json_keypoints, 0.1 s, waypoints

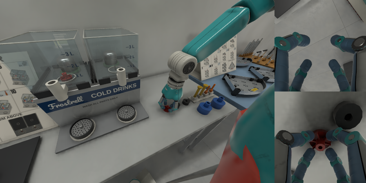R 283 -351 764, -1 1 -100, -92 39 1, 28, tips 0 -21 123, 21 0 123, 0 21 123, -21 0 123. L 272 428 943, 1 0 -100, 0 -100 0, 45, tips 0 30 123, 29 0 123, 0 -29 123, -29 0 123. Base. Head -38 40. Camera 143 -52 1104, 60 -47 -64, -62 -79 0
{"right": {"points": [284.1, -351.7, 883.6, 305.6, -360.4, 763.4, 261.1, -341.6, 763.8], "thumb": [0.0, -21.0, 122.9], "index": [21.0, 0.0, 123.1], "middle": [0.0, 20.7, 123.0], "ring": [-20.9, 0.0, 122.8]}, "left": {"points": [270.7, 428.1, 1063.1, 271.7, 395.8, 943.1, 271.8, 461.0, 943.2], "thumb": [0.0, 29.6, 123.2], "index": [29.1, 0.0, 122.9], "middle": [0.0, -29.1, 122.9], "ring": [-29.1, 0.0, 122.9]}, "base": [0.0, 0.0, 0.000], "head": [-0.665, 0.697]}

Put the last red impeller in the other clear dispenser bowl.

{"right": {"points": [284.0, -351.5, 883.4, 302.0, -358.8, 763.2, 264.6, -342.9, 763.5], "thumb": [0.0, -17.0, 122.9], "index": [16.5, 0.0, 123.1], "middle": [0.0, 16.2, 123.0], "ring": [-17.4, 0.0, 122.8]}, "left": {"points": [272.8, 427.8, 1062.7, 272.7, 394.7, 942.7, 272.7, 460.8, 942.7], "index": [29.7, 0.0, 122.6], "middle": [0.0, -29.6, 122.6], "ring": [-29.6, 0.0, 122.6]}, "base": [0.2, 0.0, 0.000], "head": [-0.667, 0.703]}
